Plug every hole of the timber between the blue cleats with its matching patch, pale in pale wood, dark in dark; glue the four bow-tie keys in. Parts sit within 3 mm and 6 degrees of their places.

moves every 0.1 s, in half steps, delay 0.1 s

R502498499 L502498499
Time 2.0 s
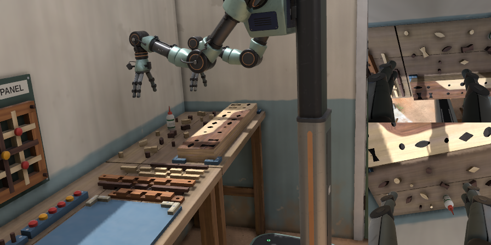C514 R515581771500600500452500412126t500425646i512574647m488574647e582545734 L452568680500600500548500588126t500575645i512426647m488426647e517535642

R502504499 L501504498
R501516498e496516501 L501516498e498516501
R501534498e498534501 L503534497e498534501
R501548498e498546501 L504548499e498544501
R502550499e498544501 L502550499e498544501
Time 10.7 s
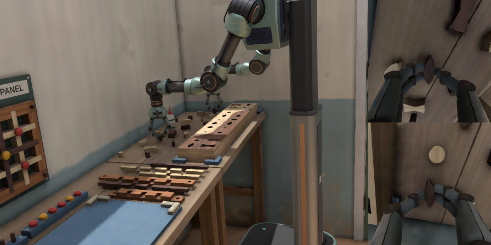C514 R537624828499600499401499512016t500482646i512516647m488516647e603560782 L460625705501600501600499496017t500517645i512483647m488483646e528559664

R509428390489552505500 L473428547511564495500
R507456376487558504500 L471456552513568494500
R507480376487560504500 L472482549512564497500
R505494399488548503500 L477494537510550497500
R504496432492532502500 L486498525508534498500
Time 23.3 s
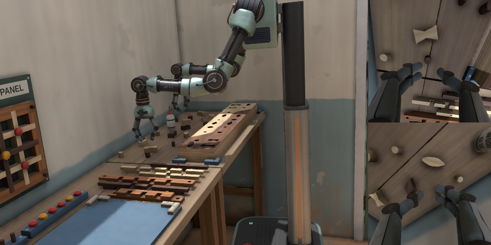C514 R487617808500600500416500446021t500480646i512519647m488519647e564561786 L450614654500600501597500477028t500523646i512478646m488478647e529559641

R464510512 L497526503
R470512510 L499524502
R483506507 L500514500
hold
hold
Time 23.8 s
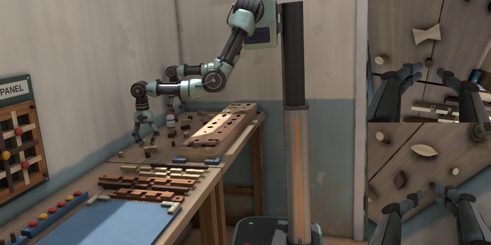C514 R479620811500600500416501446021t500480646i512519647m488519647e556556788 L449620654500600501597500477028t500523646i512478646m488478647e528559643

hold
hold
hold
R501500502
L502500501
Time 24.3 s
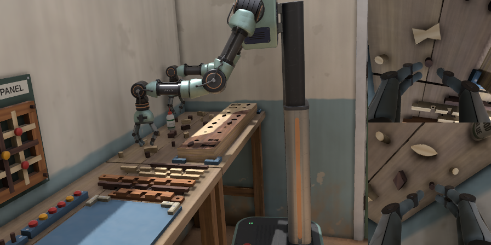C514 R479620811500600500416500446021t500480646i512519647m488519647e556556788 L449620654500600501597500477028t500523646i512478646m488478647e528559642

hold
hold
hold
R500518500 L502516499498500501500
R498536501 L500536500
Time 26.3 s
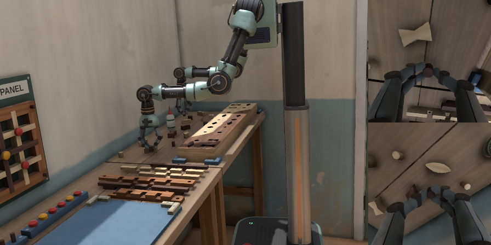C514 R496620805501600498416500446006t500487646i512511647m488510647e573565785 L457622654498600498596501472014t500515645i512484646m488485647e537562641

R621448456495500495500 L571444493496512501500
R623460456495500495500 L577454493494514502500
R624474453495500495500 L581462492494516502500
R630486452495500495500 L589474492494516502500
R630494454495500495500 L592486493494516502500
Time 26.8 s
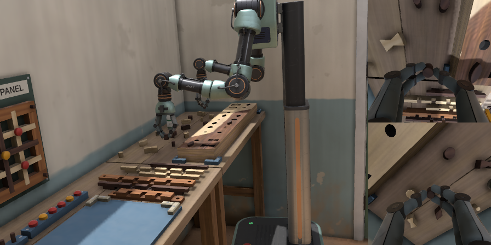C514 R524611794503600494416500446006t500487646i512511647m488510647e596569782 L474612652496600494592502461014t500514645i512484646m488485647e551565633

R630498454495500495500 L592494493492516502500
R630500452495500495500 L591498491492516502500
R626500453495500495500 L583500494494516500500
R621500456495500495500 L571500495496514499500
R596498465495500497500 L549500497498508501500
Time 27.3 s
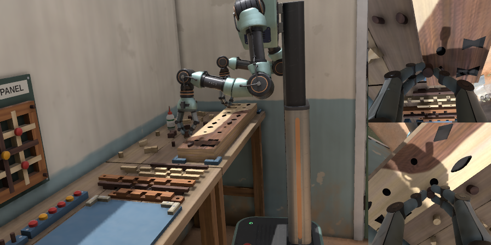C514 R557611782506599490416500446006t500487646i512511647m488510647e629564778 L497611650493599489585501448014t500514645i512484646m488485647e572565626

R568498475 L532500497498506501500
R536500486498500499500 L516500498
hold
hold
hold
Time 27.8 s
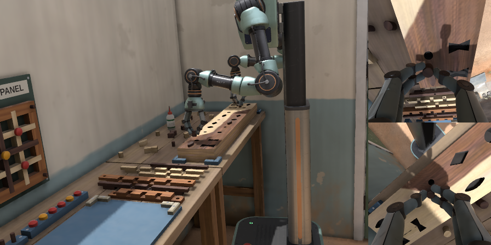C514 R570611778507599488416500446006t500487646i512511647m488510647e644555777 L503611649492599489583500445014t500514645i512484646m488485647e579563624

hold
hold
R509512487499500502500 L508510512
R514526475497500505500 L515522523
R513526478497502505500 L514524519
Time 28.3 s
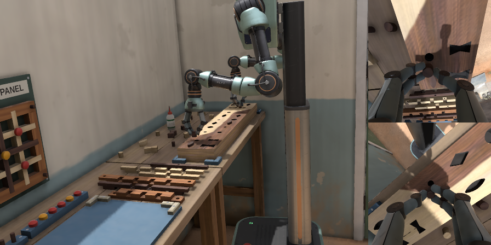C514 R570612776507599487416499446006t500487646i512511647m488510647e645555775 L503612651492599489584500445014t500514645i512484646m488485647e580564626

R506518490 L506516507
R499512498 L500512500
R498510501 L498510501501500502500
R497506503 L501508502
R497504505 L504502505500500500500
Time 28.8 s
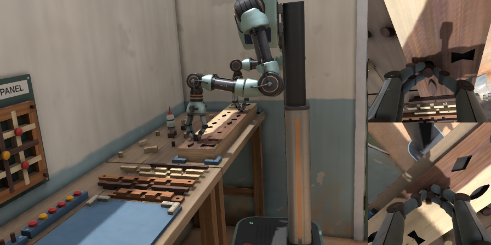C514 R571617774505599487415497447006t500487646i512511647m488510647e646554769 L504617652492599489583501445014t500514645i512484646m488485647e583565632

R499502504503500503500 L505502505503500497500
R499502502508500506500 L503502503509500493500
R501504498515500510500 L497504497516500489500
R502506493520500511500t500505498i500496499m500499500 L493506491520500488500
R504506493515500508500 L493508491514500492500
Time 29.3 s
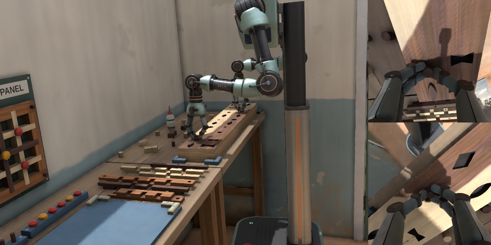C514 R571618775500600494415496447005t500488646i512511647m488509647e647553764 L505617653497600496584500445013t500515645i512484646m488485646e581564628

R503506497i500495498 L497508497
R502506501m500498499
L501502502
Rt500505498m500496498
Ri500494498 Li500506498m500503499
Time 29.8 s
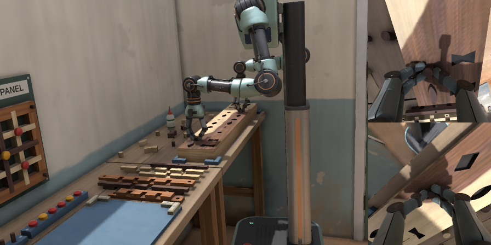C514 R571619774497600498416497447005t500488645i512511647m488510647e649550753 L505619652499600500584501445013t500514645i512483647m488485646e578562622

Rt500504499i500496499m500497499
R501504502t500501500i500499500m500499500
R501506502t500499500i500501500m500501500
R500504500t500497500i500502500m500503500
R500502500t500496500i500504500m500504500
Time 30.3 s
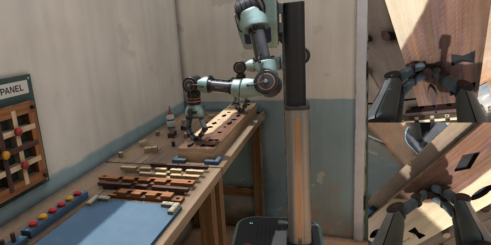C514 R571619774497600498416497447006t500488645i512512647m488511647e649550754 L504619652499600501584501445013t500514645i512483647m488485646e578562622

R500496500t500496500i500504500m500504500
R501492502t500496500i500504500m500504500
R501488502t500498500m500503500
R502486501i500501500
R502486499t500500501
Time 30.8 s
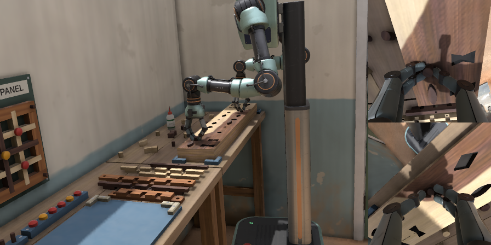C514 R571617774497600498416497447015t500483645i512516647m488516647e649550754 L504619652499600500584501445013t500514645i512483647m488485646e578562622

R500488500
R499488502
R501486502m500499500
R501488502
R501492504
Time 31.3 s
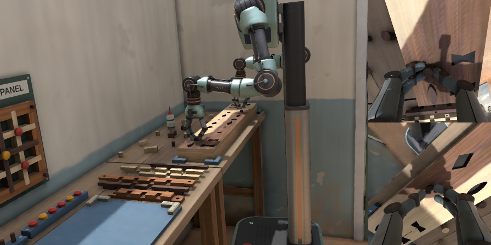C514 R572614774497600498416497447016t500483646i512516647m488516647e649549755 L504619652499600500584501445013t500514645i512483647m488485646e578562622

R503494510i500499500
R503496512
R503498512
R503498512
R503498512
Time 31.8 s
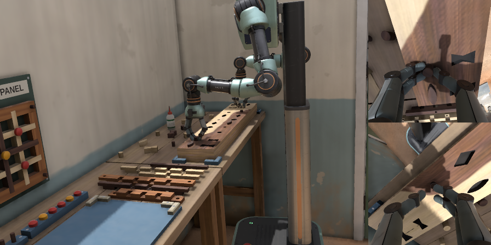C514 R572613777497600498416497447015t500483646i512515647m488515647e651549761 L504619652499600500584501445013t500514645i512483647m488485646e578562622

R503500510
R502506506
R501510502
R500512500
R500510500
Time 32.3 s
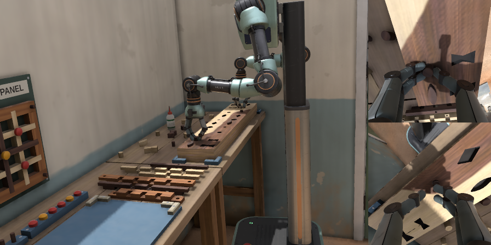C514 R573614778497600498415497447015t500483646i512515647m488515647e652549767 L504619652499600500584501445013t500514645i512483647m488485646e578562622

R500510500
R500512500
R500512500
R500498500i500501500 L500500500
R502498501i500502501
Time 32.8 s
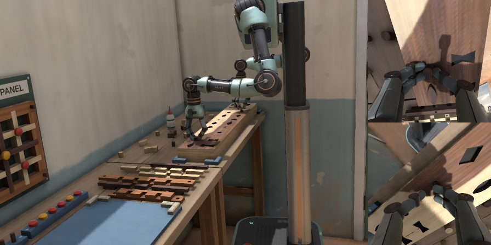C514 R572616778497600498416496447014t500483646i512514646m488515647e652549766 L504619652499600501584501445013t500514645i512483647m488485646e578562622

hold
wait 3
Lt500496499m500502500
Lt500498500i500502499m500501500
Lt500501500i500499500m500499500
L500496500t500502500i500498500m500498500
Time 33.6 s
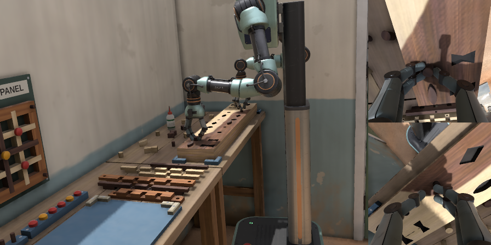C514 R573616778497600498416497447015t500483646i512515646m488515647e652549766 L504619652499600500584501445014t500514646i512483647m488485647e578562622

Ri500501501 L499486502t500503500i500497500m500497500
L493478506t500503500i500497500m500497500
L479480514
L469490523t500503500i500501500
R501500502i500502500 L474502520i500501500
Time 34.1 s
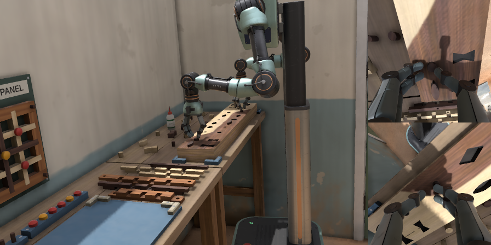C514 R573616778497600498416497447015t500483646i512515647m488515647e652549766 L502615654499600500584501445021t500518646i512479647m488481647e576563623

L490514509
L500512500t500501500
hold
hold
Lt500503501
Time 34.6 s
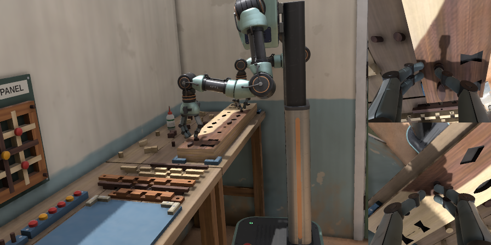C514 R573616778497600498416496447015t500483646i512517647m488515647e652549767 L500616656499600500583501445021t500519645i512480647m488481647e573565628

Rt500499500i500501500m500501500
R498496501t500492500i500509500m500508500 L500500500
R496492501500502500500i500511500 L502490499t500503502
R486486502500508500500i500507500 L514486490
R472484506500516500500i500502500 L531490477
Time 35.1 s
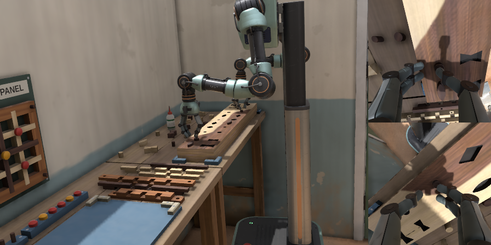C514 R572615779497600498415497448029t500477646i512524647m488522647e652549767 L500615656499600500584501445024t500522646i512480647m488481647e573565627

R457486508499528498500i500499500 L532506479t500499499
R441488510499540498500 L520522488t500496499i500502500m500502500
R427492514499550498500i500499500 L504526499t500493499i500505500m500505500
R418498518499552498500 L498516501i500505500m500505500
R414500520499554498500 Lt500495500i500501500m500505500
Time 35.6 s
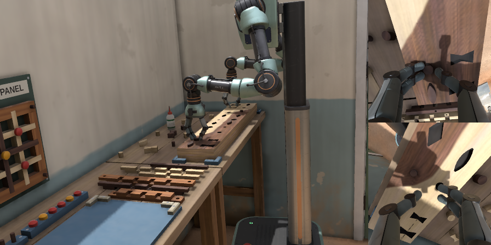C514 R558612781498600498403498477031t500476646i512524647m488523647e639559766 L504618652499600501584501445018t500518645i512482647m488483647e578562621

R415500517499556498500 Lt500500501i500499500m500505500
R419498514499554498500 L502500499t500501500m500505500
R417498517500554500500 Lt500498499i500503499m500501499
R417500517502556499500 L502496499t500494497i500505498m500503498
R419502516502554499500 L502488499t500493498
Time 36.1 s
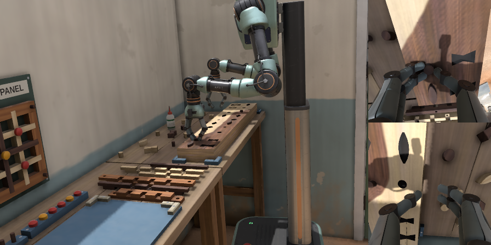C514 R536612786499600499403499526031t500476646i512524647m488523647e614568768 L504619652499600500584501445015t500517646i512483647m488487647e578562622

R417506517500554500500 L502480499
R417510517500556500500 L502476499i500505499m500503499
R419514516500554500500 L508480490
R417516517500556500500 L515488473
R420516518502554499500 L515506473
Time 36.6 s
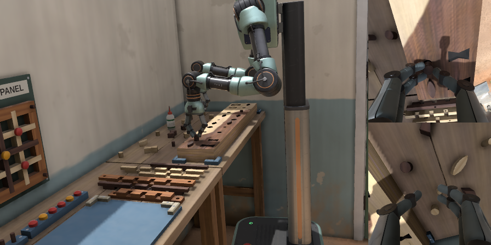C514 R512616790500600499431501572031t500476646i512524647m488523647e588570771 L505614650499600500584501445013t500515645i512483647m488487646e577559615

R419516516502554499500 L508522485
R429516513502548501500 L501524498
R436516516501544502500 L502516501t500496498
R455512510501532502500 L502506501t500498499i500503499m500501500
R469506507501522502500 L502504501t500501500i500499500m500499500
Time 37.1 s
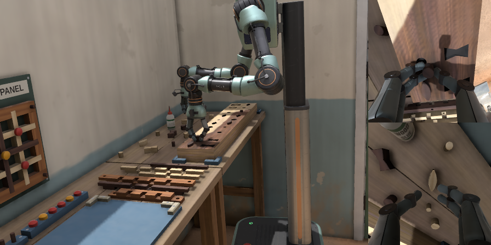C514 R495620794501600500463500593031t500476646i512524647m488523647e573566774 L506618648499600500584501445012t500515645i512483647m488489646e578558614

R486502502501512502500 Lt500502500i500498500m500497500
Lt500503500i500497500m500496500
R502498501500500500500 L502496499t500504500i500496500m500495500
L502490499t500503501i500499500m500498500
L502482499t500506501i500497500m500494501
